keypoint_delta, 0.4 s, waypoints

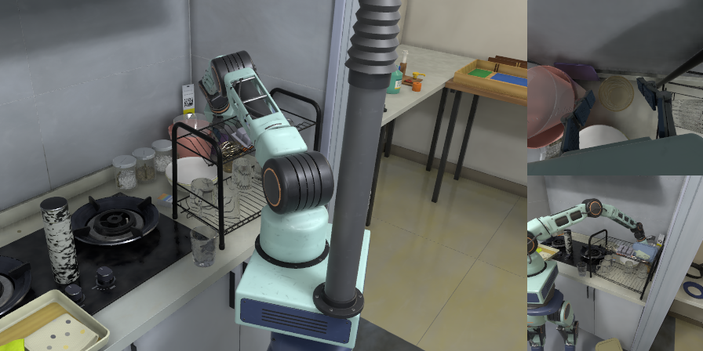R -81 744 1630, 18 84 51, 95 -2 -31, 91. Base. Camera 860, 2 48 88, 100 -4 0

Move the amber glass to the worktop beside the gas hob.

R505538506485509481490509497
